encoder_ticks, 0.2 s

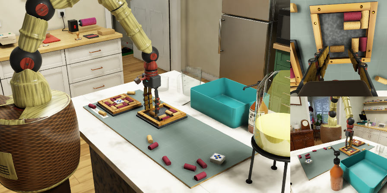R joints 36 24 38 88 0 30 -14, 482 -330 67, 0 0 -100, -38 -93 0, 56. Torso joints 385. Base. Camera -879 -1191 832, 76 51 -40, 54 -84 -5
2460,2318,2477,3047,2046,2393,1888,56,385,0,0,2048

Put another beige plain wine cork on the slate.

2492,2294,2481,3070,2046,2391,1897,56,385,0,0,2048
